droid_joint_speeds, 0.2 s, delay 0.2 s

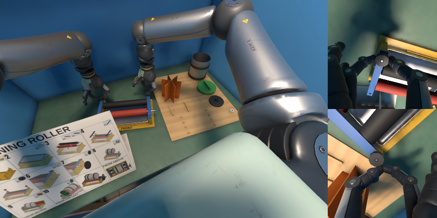R joints 108 27 -116 85 -71 17 115, 605 -180 920, 2 3 -100, 84 54 3, 0, tips 0 -5 142, 23 93 136, 0 5 144, -23 94 136. L joints 107 -3 -132 54 -67 36 -131, 672 77 918, 1 6 -100, -13 -99 -6, 19, tips 0 19 143, 23 -77 145, 0 -18 146, -23 -78 145. Torso joints 696. Base. Head -27 54. Camera 123 -34 1414, 53 -27 -81, -45 -89 0

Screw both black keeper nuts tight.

[0.00, 0.00, 0.00, 0.00, 0.00, 0.00, 0.00, 0.63, 0.000, -0.033, 0.003, 0.000, 0.005, -0.002, 0.000, 0.046, 0.006, 0.000, 0.000, 0.000, 0.00, 0.00, 0.00, 0.00, 0.00, 0.00, 0.00, 0.97, 0.000, 0.000, 0.000, 0.000, 0.000, 0.000, 0.000, 0.000, 0.000, 0.000, 0.000, 0.000, 0.000, 0.000, 0.000, 0.00, 0.00, 0.00]
